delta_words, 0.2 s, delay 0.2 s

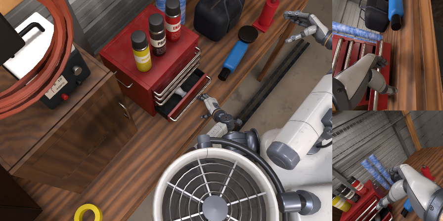R 434 898 684, -94 31 11, 8 -8 99, 96, tips 15 -12 123, 21 106 124, 4 106 125, -13 107 122, -28 104 102. L 146 1353 537, -55 82 15, -5 14 -99, 76, tips 15 -1 125, 21 -92 125, 4 -92 126, -12 -92 122, -28 -94 107. Camera 1432, -3 93 36, 100 3 0

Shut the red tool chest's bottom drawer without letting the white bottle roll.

R right 0 L left 33 away 28 open 1t500501500i500499500m500501500r499498500
